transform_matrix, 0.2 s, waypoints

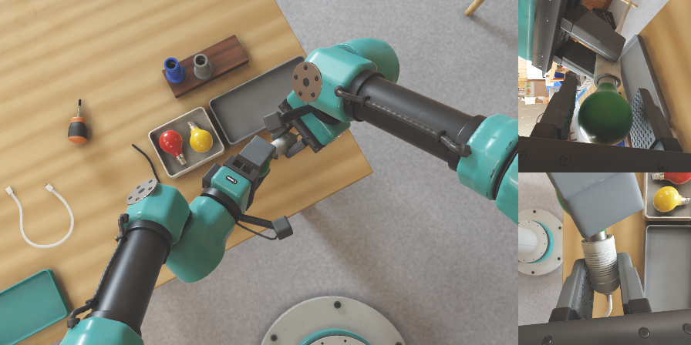R 643 -27 175, -13 56 -82, 96 29 4, 27. L 628 32 191, 51 -77 -39, -32 25 -91, 55. Camera 490 86 964, 15 -6 -99, -36 -93 0
right matrix: -0.261 0.956 -0.134 0.643 0.776 0.291 0.560 -0.027 0.574 0.042 -0.818 0.175; gripper: 0.027
left matrix: -0.800 -0.317 0.510 0.628 -0.589 0.250 -0.768 0.032 0.116 -0.915 -0.387 0.191; gripper: 0.055

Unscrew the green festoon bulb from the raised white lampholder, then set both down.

right gripper: 0.000
left matrix: -0.850 -0.028 0.526 0.628 -0.502 0.348 -0.792 0.033 -0.161 -0.937 -0.310 0.191
